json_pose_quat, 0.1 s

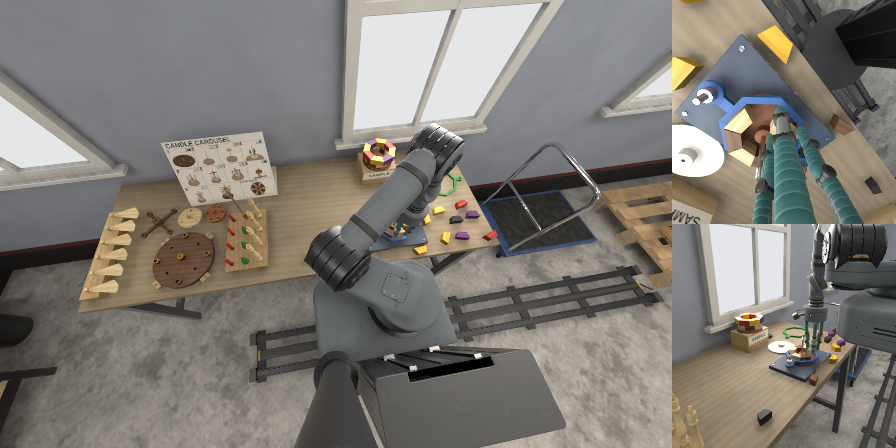R 364 -172 92, 0 0 -100, -100 -1 0, 37. Base. Camera 3 159 940, 46 -7 -89, -16 -99 0
{"arm": {"position": [0.364, -0.172, 0.092], "rotation": [0.000, 0.710, -0.704, -0.003], "gripper": 0.037}, "base": [0.000, 0.000, 0.000]}

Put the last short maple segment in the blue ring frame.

{"arm": {"position": [0.364, -0.172, 0.087], "rotation": [0.000, 0.710, -0.704, -0.002], "gripper": 0.028}}
